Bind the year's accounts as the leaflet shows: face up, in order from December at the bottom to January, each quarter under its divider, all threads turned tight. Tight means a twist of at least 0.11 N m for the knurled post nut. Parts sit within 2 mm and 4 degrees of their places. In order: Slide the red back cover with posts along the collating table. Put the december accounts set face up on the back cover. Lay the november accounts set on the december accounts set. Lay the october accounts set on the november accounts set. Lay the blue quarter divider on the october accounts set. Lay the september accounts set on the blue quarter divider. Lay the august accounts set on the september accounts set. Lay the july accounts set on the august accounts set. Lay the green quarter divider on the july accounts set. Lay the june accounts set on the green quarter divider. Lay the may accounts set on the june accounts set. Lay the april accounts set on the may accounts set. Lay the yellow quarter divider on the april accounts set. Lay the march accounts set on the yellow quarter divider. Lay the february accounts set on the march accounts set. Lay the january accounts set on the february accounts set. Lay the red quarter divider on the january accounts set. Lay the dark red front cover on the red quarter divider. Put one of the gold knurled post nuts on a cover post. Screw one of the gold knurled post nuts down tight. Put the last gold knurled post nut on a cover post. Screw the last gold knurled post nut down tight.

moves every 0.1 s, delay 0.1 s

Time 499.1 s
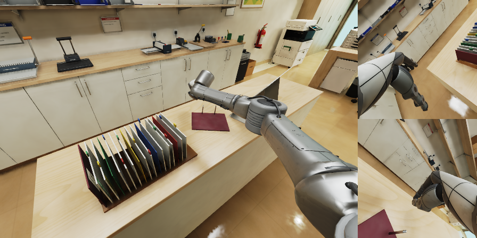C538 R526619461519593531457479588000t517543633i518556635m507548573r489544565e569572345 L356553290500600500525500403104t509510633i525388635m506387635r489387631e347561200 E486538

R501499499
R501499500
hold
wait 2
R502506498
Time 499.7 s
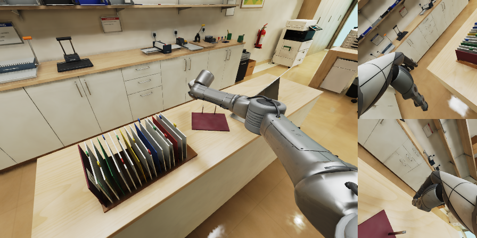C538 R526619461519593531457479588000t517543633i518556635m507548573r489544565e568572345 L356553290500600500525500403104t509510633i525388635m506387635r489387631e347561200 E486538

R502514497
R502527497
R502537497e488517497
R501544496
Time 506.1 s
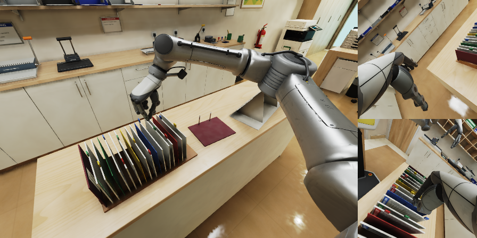C538 R472584360500600500419500441000t518547629i518554635m507548571r489545563e571539346 L356553290500600500525500403104t509510633i525388635m506387635r489387631e347561201 E486538

Rt504519490i506478488
Rt502510495i504485494m500500497r500501497
R501502499t501506496i504488496
R501509499t500499498i499495498m500499503r500499503
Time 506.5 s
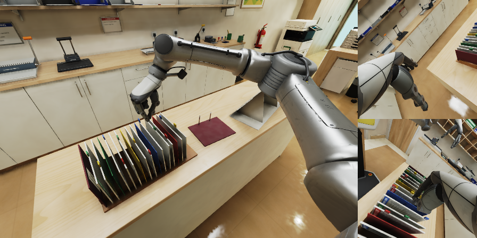C538 R471585360500600500419500441000t518547628i527552635m507548568r489547560e571540346 L356553290500600500525500403104t509510633i525388635m506387635r489387631e347561201 E486538

R501518499t498489502i492509502m500499506r501497507
R502527499t498488503i495515504m500499512r500498506e498512502
R502531500i497514503m500500509r500499506
R502525500t499496502i498506501r500499506
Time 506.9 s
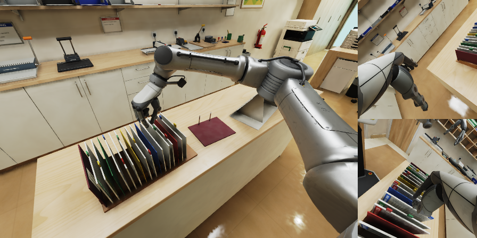C538 R472595360500600500419500441005t516535631i520567638m507546579r489544567e571544346 L356553290500600500525500403104t509510633i525388635m506387635r489387631e347561201 E486538

R501516499i498500499
R501508498t500502502i498498499r500500502
Ri499498499
Rt501503501i500498499
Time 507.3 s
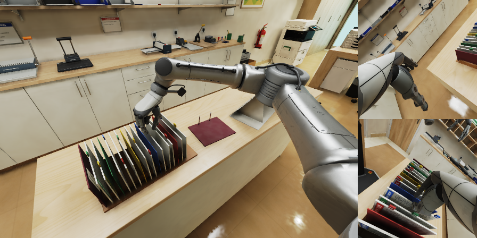C538 R471599360500600500419500441004t516535633i517565637m507547580r489543572e571547346 L356553290500600500525500403104t509510633i525388635m506387635r489387631e347561201 E486538

R502499500i500498499
hold
Rt500501501i500499500
Rt500501501
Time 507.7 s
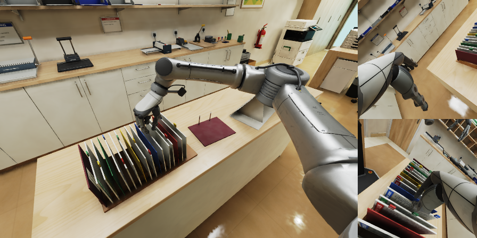C538 R472599360500600500419500441002t516537634i517563636m507547580r489543572e572547346 L356553290500600500525500403104t509510633i525388635m506387635r489387631e347561200 E486538

hold
R501501499t500501500
R501503499t500501500i499499499
R501507499t500501500
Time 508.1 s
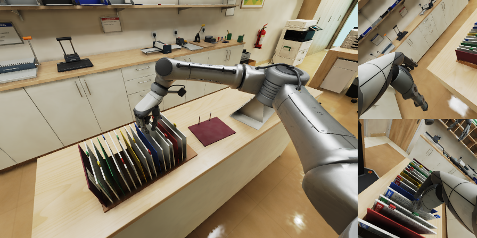C538 R472600360500600500419500441000t517538634i517563636m507547580r489543572e572547346 L356553290500600500525500403104t509510633i525388635m506387635r489387631e347561201 E486538

R502509499
R502511499
R502511500
R502511500
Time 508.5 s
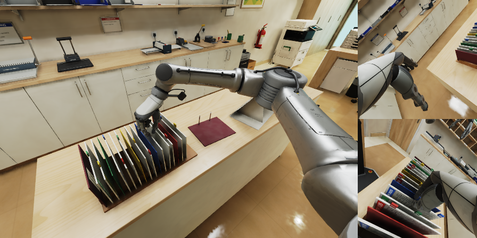C538 R472605360500600500419500441000t517539634i517562635m507547580r489543572e572550346 L356553290500600500525500403104t509510633i525388635m506387635r489387631e347561201 E486538

R504510501
R504508501
R504506501
hold
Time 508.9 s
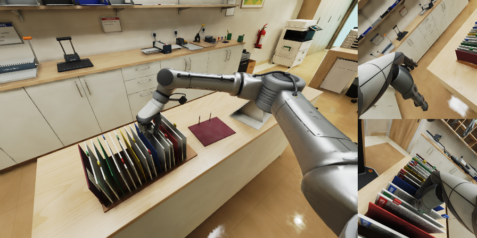C538 R473608361500600500419500441000t517539634i517562635m507547580r489543572e572553346 L356553290500600500525500403104t509510633i525388635m506387635r489387631e347561201 E486538

R502500500
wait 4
Rt500501500i500499500
Rt501504500i501496500
hold
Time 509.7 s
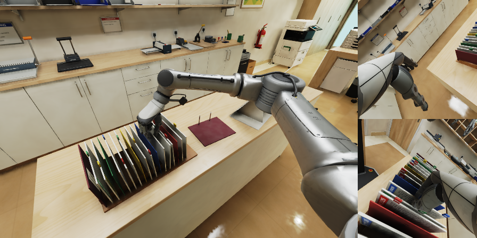C538 R473609361500600500419500441000t517540634i517561635m507547580r489543572e572553346 L356553290500600500525500403104t509510633i525388635m506387635r489387631e347561201 E486538

Rt501504500i501495500
Rt501507497i501493497r500500499
Rt502523490i504477489m500500497r500500497
Rt505537480i507465478r500500497
